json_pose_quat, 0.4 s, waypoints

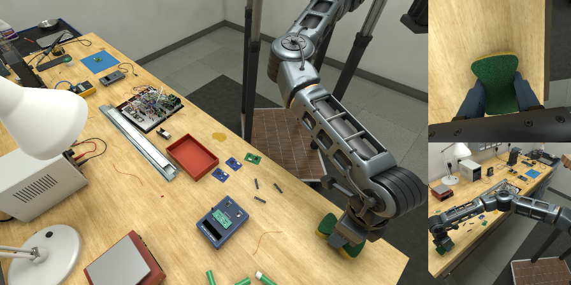R 973 -111 26, -1 -1 -100, -72 70 0, 45. Camera 1158 -373 603, -64 -8 -77, -4 100 -7
{"arm": {"position": [0.973, -0.111, 0.026], "rotation": [0.005, 0.389, -0.921, 0.001], "gripper": 0.045}}

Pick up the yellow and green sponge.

{"arm": {"position": [0.973, -0.112, 0.032], "gripper": 0.044}}
